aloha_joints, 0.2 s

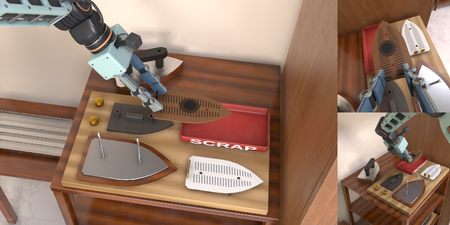R joints -18 37 -20 92 -33 48 -82, 608 -123 940, 16 -58 -80, -96 -28 1, 39. Torso joints 308. Base. Camera -1 -439 1751, 56 26 -79, 43 -90 1
[-0.317, 0.652, -0.343, 1.612, -0.574, 0.845, -1.428, 0.28, 0.308, 0.000, 0.000, 0.000]

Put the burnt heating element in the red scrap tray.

[-0.233, 0.772, -0.328, 1.489, -0.563, 0.802, -1.469, 0.17, 0.308, 0.000, 0.000, 0.000]
